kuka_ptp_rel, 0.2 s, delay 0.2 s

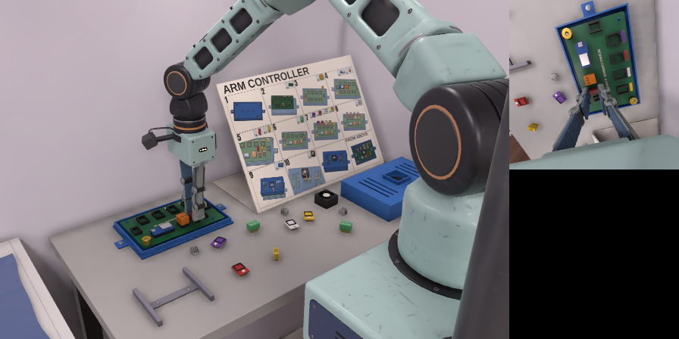R joints 20 63 33 81 -39 48 -65, 610 13 46, 0 2 -100, 100 0 0, 20. Torso joints 407. Base. Camera -210 449 598, 72 -52 -45, -59 -81 -1

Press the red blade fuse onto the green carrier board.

PTP_REL {A1 0.24, A2 -0.86, A3 0.25, A4 0.57, A5 0.22, A6 0.26, A7 0.00}
GRIP(0.0)
